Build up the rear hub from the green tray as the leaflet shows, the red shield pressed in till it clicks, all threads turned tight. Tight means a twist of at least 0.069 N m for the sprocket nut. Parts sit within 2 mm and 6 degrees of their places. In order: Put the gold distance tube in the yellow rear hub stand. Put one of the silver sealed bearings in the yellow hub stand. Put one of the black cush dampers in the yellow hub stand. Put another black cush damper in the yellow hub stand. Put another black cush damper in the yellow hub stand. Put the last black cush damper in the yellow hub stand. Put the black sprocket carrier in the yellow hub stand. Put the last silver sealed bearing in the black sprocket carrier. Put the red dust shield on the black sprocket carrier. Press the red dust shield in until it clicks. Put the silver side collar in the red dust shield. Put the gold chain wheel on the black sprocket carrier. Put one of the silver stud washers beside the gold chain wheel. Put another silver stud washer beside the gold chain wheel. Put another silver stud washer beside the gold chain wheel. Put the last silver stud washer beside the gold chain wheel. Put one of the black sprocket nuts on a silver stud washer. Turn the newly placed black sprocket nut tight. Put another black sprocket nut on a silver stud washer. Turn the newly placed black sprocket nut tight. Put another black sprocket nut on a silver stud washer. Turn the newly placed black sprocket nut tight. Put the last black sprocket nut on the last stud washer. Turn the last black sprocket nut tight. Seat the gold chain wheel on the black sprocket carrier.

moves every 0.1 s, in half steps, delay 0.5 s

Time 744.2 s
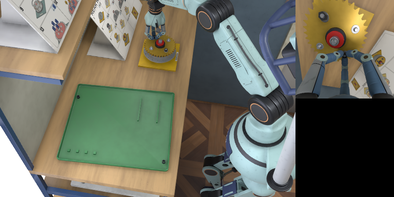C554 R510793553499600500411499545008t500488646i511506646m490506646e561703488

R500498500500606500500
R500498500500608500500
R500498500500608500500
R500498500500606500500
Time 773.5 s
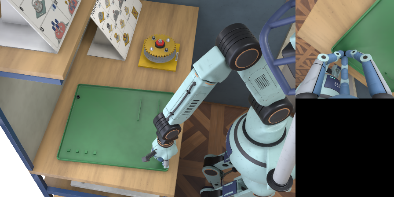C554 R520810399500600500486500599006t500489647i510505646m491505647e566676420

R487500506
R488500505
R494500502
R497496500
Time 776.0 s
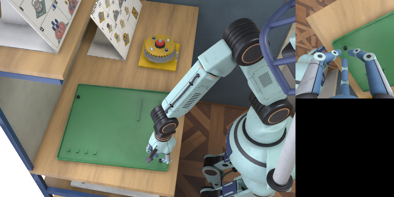C554 R517801400500600500452500588020t500482647i516509647m485509647e570673423

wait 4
R500506500500502500500
R500512500500506500500
R499522501500510500500
R499530501500510500500
R499532501500506500500
R500532500
R500526500500502500500
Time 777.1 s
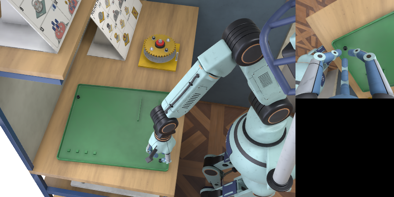C554 R517802400500600500453500588020t500482647i516509647m485509647e570673422

R500516500
hold
hold
Rt500505500i496497500m504497500
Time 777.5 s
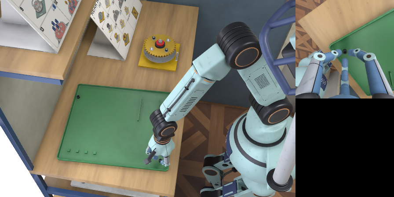C554 R517808401500600500459500591020t500482647i516509647m485509647e566676421

hold
Rt500505500m504497500
Rt500505500i496498500m505497500
Rt500501500i496498500m501500500
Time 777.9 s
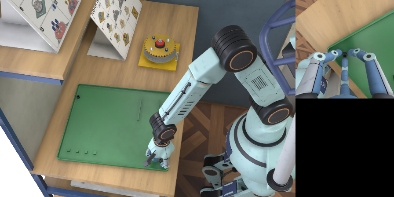C554 R517811401500600500459500591019t500482647i516509646m485509647e563678420

Rt500503498i496498498m504498498
Rt500506496i492496495m508496495
Rt500509495i489494493m512493493
Ri490494494
hold
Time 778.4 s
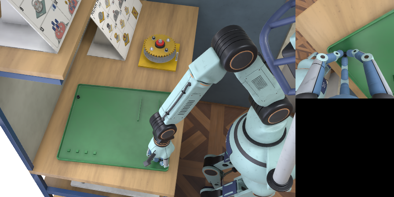C554 R517811401500600500459500591010t500487647i512507647m489506647e563678420

hold
R499484511500490500500m510494494
R498462525500478500500
R497430551500462500500
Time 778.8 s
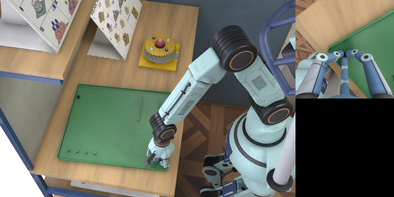C554 R517812401500600500459500591008t500488646i511506646m489506646e563678420

R495408576500444500500
R495410600500430500500
R496432616501422499500
R492460624501416499500
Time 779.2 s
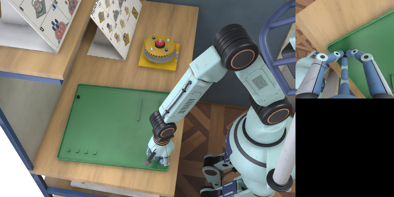C554 R517809402500600500455500589008t500488646i511506646m490506646e564677421

R491484628501416499500
R492498627501418499500
R492500630501416499500
R494502626501418499500
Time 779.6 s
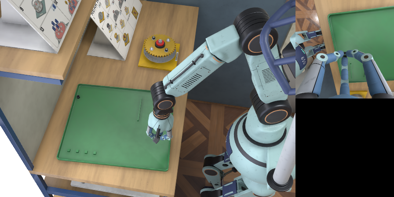C554 R515791420499600499421500561008t500488646i511506646m490506646e577670429

R492502627501418501500
R492502627501418501500
R492502630503416500500
R492502630503416500500
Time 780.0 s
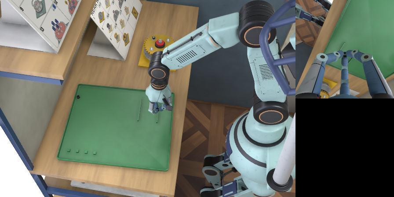C554 R513787448500600499400500501008t500488646i511506646m490506646e580669436

R492502627503418500500
R493502629503416500500
R492502627501416501500
R491502626501418501500
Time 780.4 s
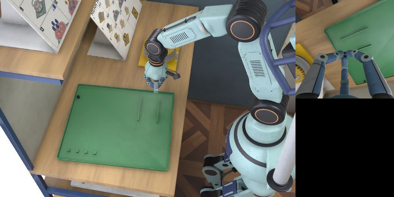C554 R511787476500600499419499442008t500488646i511506646m490506646e575672445

R492502624503418500500
R495502609503424500500
R495502588503436500500
R496500559503454500500
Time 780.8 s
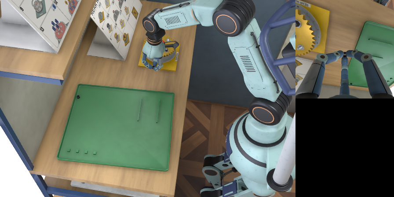C554 R509787504500600500468499405008t500488646i511506646m490506646e568678457

R499500535500472500500
R499500517500488500500
R498502504
R499510499
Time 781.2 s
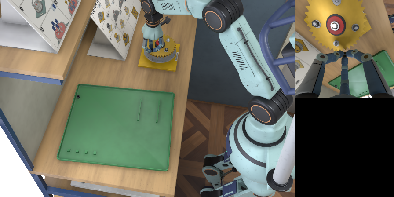C554 R507788529500600500527500404008t500488646i511506646m490506646e563688471

R500514500
R500510500
hold
hold
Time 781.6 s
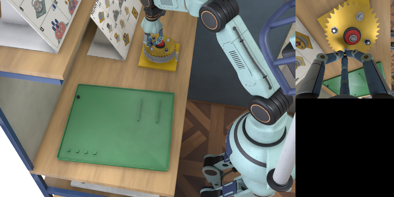C554 R506788536500600500544500410008t500488646i511506646m490506646e562693477

hold
hold
hold
hold
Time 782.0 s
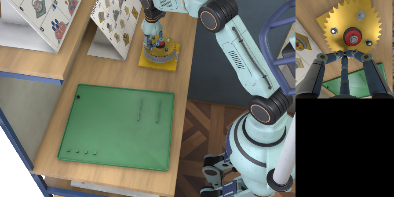C554 R506790536500600500544500410008t500488646i511506646m490506646e561694477

R501500499
R502500496
R502500496
R502500496
R503504497
R501508499
R500510500
R499510501
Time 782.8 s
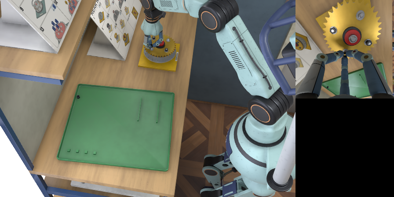C554 R507790536500600500544500410008t500488646i511506646m490506646e562693477

R500508500
R500506500501500501500
hold
hold
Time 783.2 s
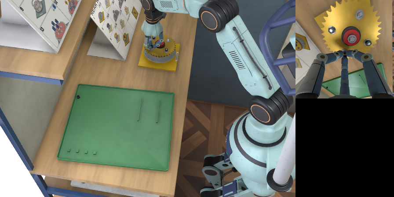C554 R507791535500600500544500410008t500488646i511506646m490506646e562693477

R500504500500522500500
R500502500500550500500
R500502500499578499500
R500504500497598500500
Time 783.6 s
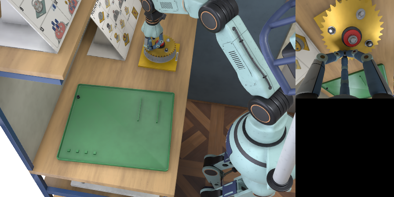C554 R507792535499600501544501410008t500488646i511506646m490506646e561693477

R500502500500606500500
R500502500500610500500
R500502500500610500500i489495494m509493495
R500502500500608500500
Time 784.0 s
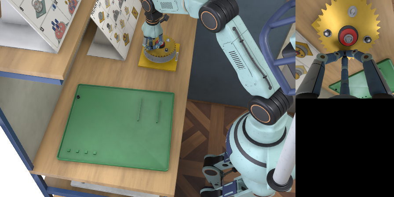C554 R507792535499600501519501402008t500488646i511506646m490506646e562693477

R500502500500610500500
R500502500499608501500
R500502500499608501500
R500502500500608500500
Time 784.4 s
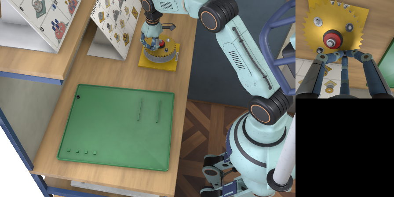C554 R507792535499600501443500418008t500488646i511506646m490506646e561693477

R500502500500610500500
R500502500500610500500
R499502501499608501500
R499502501499608501500
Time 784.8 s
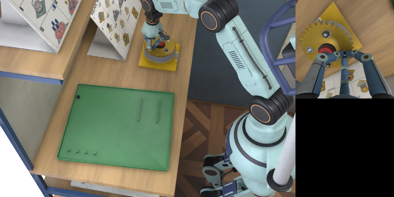C554 R507792535499600500401499487008t500488646i511506646m489505646e562693477

R500502500500610500500
R500502500500610500500
R500502500500610500500
R500502500500608500500
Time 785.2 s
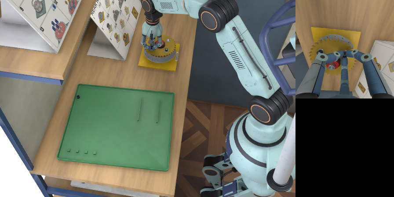C554 R507792535499600501424499564008t500488646i511506646m489505646e561693477

R499502501500608500500
R499502501499610501500
R500502500499608501500
R500502500500608500500
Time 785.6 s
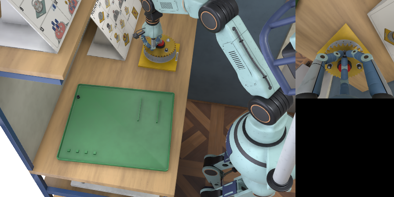C554 R507792535499600501496499600008t500488646i511506646m489505646e561693477

R500502500501610499500
R500500500500600500500i491494495m510494494
R500500500500562500500
hold
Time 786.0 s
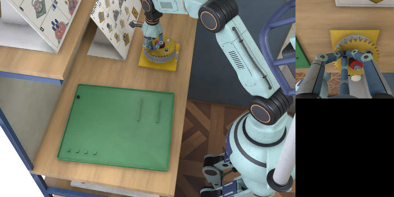C554 R507792535499600500571501570008t500488646i510506646m489505646e561694477

hold
hold
R499500501500496500500t500504498i495497497m505497497
R499498501500490500500t500501500i499500500m501500500
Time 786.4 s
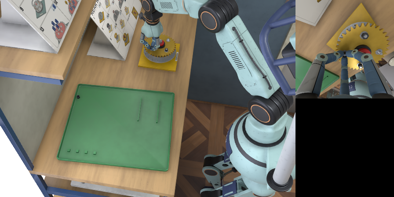C554 R507792535499600500600501502008t500488646i511506646m489505646e561693477

R500496500501472501500t500498500i502501500m498501500
R500496500501450501500t500497500i502501500m498501500
R500498500500424500500
R500500500499404499500
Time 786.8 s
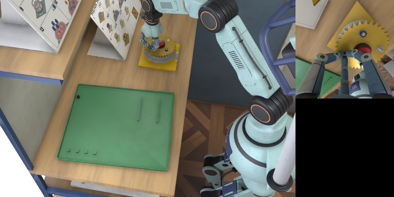C554 R507792535500600500600500499008t500488646i511506646m489505646e561693477

R500500500500396500500i501500500
R500500500500394500500
R501500501500394500500
R500502500500394500500
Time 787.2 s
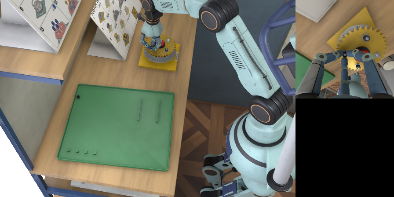C554 R507791535499600501596501527013t500486646i513507646m487507646e562693477

R500500500500394500500t500499500m499501500
R500500500500394500500i500501500
R500500500500394500500
R500500500500396500500
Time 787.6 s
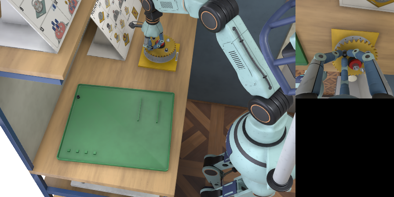C554 R507791535499600500549500587014t500485646i514507646m487507646e562693477

R500500500500396500500
R500500500500394500500i501500500
R500500500500394500500
R500500500500394500500
